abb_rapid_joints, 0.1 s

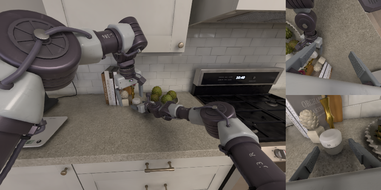R joints 94 15 -120 61 1 -11 -69, 840 -7 946, 82 49 -31, 51 -86 0, 91. L joints 132 -6 -125 50 -78 49 174, 620 26 1111, 20 -6 -98, -50 85 -15, 104. Torso joints 616. Camera 149 -6 1359, 90 -5 -44, -5 -100 0
T_ROB_R: MoveAbsJ [94.0,15.4,-119.6,61.1,1.1,-10.6,-68.6], vmax, fine, tool0;
T_ROB_R: g_MoveTo 90.6;
T_ROB_L: MoveAbsJ [132.2,-5.8,-125.0,50.4,-78.2,49.2,174.1], vmax, fine, tool0;
T_ROB_L: g_MoveTo 104.0;
Set_torso [616.2];

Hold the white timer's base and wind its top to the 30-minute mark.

T_ROB_R: MoveAbsJ [91.8,11.8,-119.2,53.5,1.5,-7.4,-68.7], vmax, fine, tool0;
T_ROB_R: g_MoveTo 75.0;
T_ROB_L: MoveAbsJ [132.2,-5.7,-124.9,50.4,-78.3,49.1,174.1], vmax, fine, tool0;
